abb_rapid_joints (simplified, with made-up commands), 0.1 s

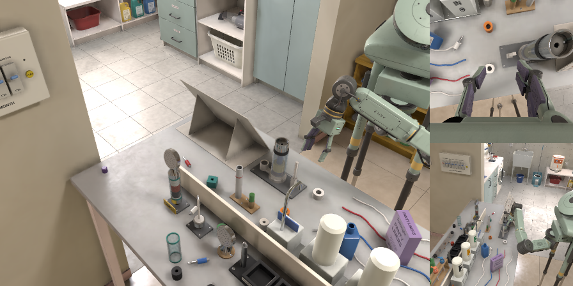R joints -42 107 55 116 73 102 -61, 620 -150 1074, 28 -12 -95, -35 -94 2, 61. Torso joints 619. Base. Camera 1626 188 1944, -61 -47 -64, -60 80 -1
MoveAbsJ [-42.1,107.0,55.5,116.0,73.3,102.1,-60.7], v10, fine, tool0;
g_MoveTo 60.8;
Set_torso [618.9];
Set_base [0.0,0.0,0.0];

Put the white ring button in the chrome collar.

MoveAbsJ [-46.8,106.4,60.8,118.2,71.3,99.6,-60.6], v300, fine, tool0;
Set_torso [620.4];
Set_base [0.0,-0.1,0.0];
